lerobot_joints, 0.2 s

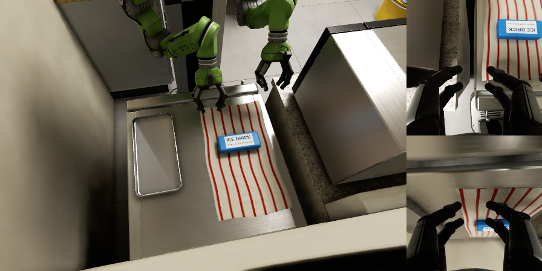R joints -34 -32 55 111 107 139 67, 415 -67 47, 50 -5 -87, 10 99 1, 44, tips 18 -30 146, 18 30 146, -18 29 146, -18 -29 146. L joints -5 -53 76 112 131 133 -139, 411 166 98, 50 -5 -87, -10 -100 0, 44, tips 18 30 146, 18 -30 147, -18 -30 147, -18 30 147. Torso joints 630. Base. Camera 857 -208 743, -43 11 -90, 25 97 0
{"right_j1.pos": -34.2, "right_j2.pos": -32.4, "right_j3.pos": 54.5, "right_j4.pos": 111.2, "right_j5.pos": 107.3, "right_j6.pos": 138.9, "right_j7.pos": 66.6, "right_grip.pos": 35, "right_thumb_x.pos": 18.4, "right_thumb_y.pos": -30.1, "right_thumb_z.pos": 146.4, "right_index_x.pos": 18.4, "right_index_y.pos": 29.6, "right_index_z.pos": 146.3, "right_middle_x.pos": -18.4, "right_middle_y.pos": 29.1, "right_middle_z.pos": 146.2, "right_ring_x.pos": -18.4, "right_ring_y.pos": -29.3, "right_ring_z.pos": 146.5, "left_j1.pos": -5.3, "left_j2.pos": -52.8, "left_j3.pos": 76.4, "left_j4.pos": 111.7, "left_j5.pos": 130.9, "left_j6.pos": 133.5, "left_j7.pos": -139.3, "left_grip.pos": 35, "left_thumb_x.pos": 18.4, "left_thumb_y.pos": 30.1, "left_thumb_z.pos": 146.4, "left_index_x.pos": 18.4, "left_index_y.pos": -29.8, "left_index_z.pos": 146.5, "left_middle_x.pos": -18.4, "left_middle_y.pos": -29.8, "left_middle_z.pos": 146.5, "left_ring_x.pos": -18.4, "left_ring_y.pos": 29.7, "left_ring_z.pos": 146.5, "t1.pos": 630.3, "forward.pos": 0.0, "left.pos": 0.0, "turn_left.pos": 0.0}

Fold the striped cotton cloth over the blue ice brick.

{"right_j1.pos": -34.3, "right_j2.pos": -32.2, "right_j3.pos": 53.5, "right_j4.pos": 111.6, "right_j5.pos": 107.9, "right_j6.pos": 138.1, "right_j7.pos": 67.5, "right_grip.pos": 35, "right_thumb_x.pos": 18.4, "right_thumb_y.pos": -30.5, "right_thumb_z.pos": 146.7, "right_index_x.pos": 18.4, "right_index_y.pos": 29.5, "right_index_z.pos": 146.5, "right_middle_x.pos": -18.4, "right_middle_y.pos": 29.0, "right_middle_z.pos": 146.4, "right_ring_x.pos": -18.4, "right_ring_y.pos": -30.2, "right_ring_z.pos": 146.5, "left_j1.pos": -11.6, "left_j2.pos": -50.0, "left_j3.pos": 73.2, "left_j4.pos": 110.6, "left_j5.pos": 129.2, "left_j6.pos": 131.3, "left_j7.pos": -133.2, "left_grip.pos": 35, "left_thumb_x.pos": 18.4, "left_thumb_y.pos": 29.3, "left_thumb_z.pos": 145.8, "left_index_x.pos": 18.4, "left_index_y.pos": -29.6, "left_index_z.pos": 146.6, "left_middle_x.pos": -18.4, "left_middle_y.pos": -29.6, "left_middle_z.pos": 146.6, "left_ring_x.pos": -18.4, "left_ring_y.pos": 29.6, "left_ring_z.pos": 146.6, "t1.pos": 630.2, "forward.pos": 0.1, "left.pos": -0.1, "turn_left.pos": 0.0}
